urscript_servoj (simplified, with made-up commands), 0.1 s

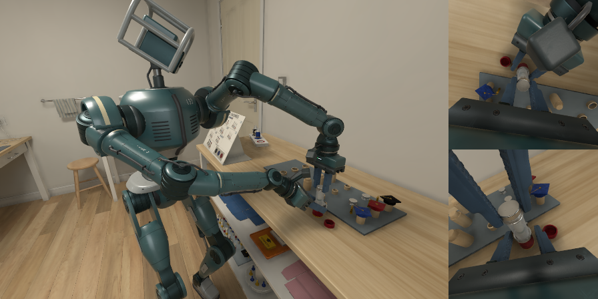R joints 66 -17 -97 54 -151 29 -127, 520 290 43, 52 66 -55, 77 -63 -2, 45. L joints 116 -22 138 85 -122 -59 -153, 520 292 116, 0 -1 -100, -94 33 0, 26. Torso joints 358. Base. Camera 750 -343 484, -70 62 -34, 68 74 -5
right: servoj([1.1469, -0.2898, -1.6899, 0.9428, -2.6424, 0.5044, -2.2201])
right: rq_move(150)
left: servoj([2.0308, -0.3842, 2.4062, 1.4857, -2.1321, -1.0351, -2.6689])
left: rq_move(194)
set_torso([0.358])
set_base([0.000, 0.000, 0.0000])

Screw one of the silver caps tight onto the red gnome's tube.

right: servoj([1.1364, -0.2580, -1.6513, 1.0050, -2.7611, 0.5095, -2.1555])
left: rq_move(217)
